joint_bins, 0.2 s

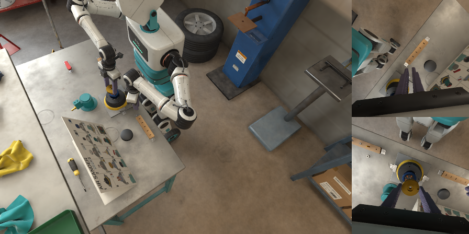R joints 116 7 -103 108 -76 73 86, 362 43 162, 14 3 -99, -20 98 0, 59. L joints 105 64 -89 138 -76 95 -147, 299 228 169, 0 0 -100, 67 74 0, 12. Torso joints 395. Base. Camera 526 801 1203, -32 -34 -88, -83 56 8

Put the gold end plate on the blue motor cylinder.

134 124 126 141 130 127 178 98 128 128 128 128 128 128 128 23 128 128 128 128
